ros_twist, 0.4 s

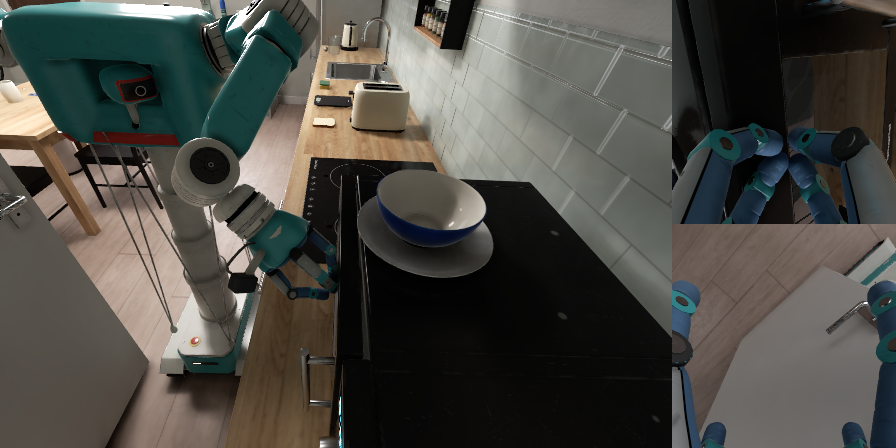R 325 -603 1379, 0 0 -100, 0 100 0, 126, tips 0 -73 123, 72 0 123, 0 72 123, -72 0 123. L 596 516 1173, 18 71 -69, 62 -62 -47, 5, tips 0 13 123, 10 0 121, 0 -5 120, -13 0 123. Camera 871 514 1510, -77 2 -64, -1 100 4

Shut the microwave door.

right_twist: {linear: {x: 0.000, y: 0.000, z: 0.000}, angular: {x: 0.00, y: 0.00, z: 0.00}}
right_gripper: {position: 0.126}
right_thumb: {thumb_x: 0.000, thumb_y: 0.000, thumb_z: 0.000}
right_index: {index_x: 0.000, index_y: 0.000, index_z: 0.000}
right_middle: {middle_x: 0.000, middle_y: 0.000, middle_z: 0.000}
right_ring: {ring_x: 0.000, ring_y: 0.000, ring_z: 0.000}
left_twist: {linear: {x: 0.000, y: 0.005, z: 0.001}, angular: {x: 0.00, y: 0.00, z: 0.00}}
left_gripper: {position: 0.026}
left_thumb: {thumb_x: 0.000, thumb_y: 0.004, thumb_z: 0.001}
left_index: {index_x: 0.014, index_y: 0.000, index_z: 0.006}
left_middle: {middle_x: 0.000, middle_y: -0.030, middle_z: 0.008}
left_ring: {ring_x: -0.005, ring_y: 0.000, ring_z: 0.000}
